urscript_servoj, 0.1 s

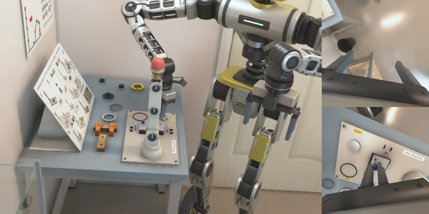R joints 67 65 -109 125 56 -64 92, 284 -248 84, 0 1 -100, 38 92 0, 12. L joints 90 38 -76 77 -93 104 -142, 528 235 353, 0 0 -100, 0 100 0, 110. Torso joints 456. Base. Camera 1469 452 936, -74 -44 -51, -55 83 8
servoj([1.1697, 1.1268, -1.9098, 2.1783, 0.9832, -1.1230, 1.6123]) # right
rq_move(228) # right
servoj([1.5676, 0.6688, -1.3180, 1.3400, -1.6319, 1.8142, -2.4783]) # left
rq_move(0) # left
set_torso([0.456])
set_base([0.000, 0.000, 0.0000])

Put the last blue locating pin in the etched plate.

servoj([1.1538, 1.1125, -1.9119, 2.1583, 0.9713, -1.1105, 1.6155]) # right
rq_move(255) # right
servoj([1.5675, 0.6681, -1.3182, 1.3388, -1.6320, 1.8141, -2.4788]) # left
set_base([0.000, 0.000, 0.0004])
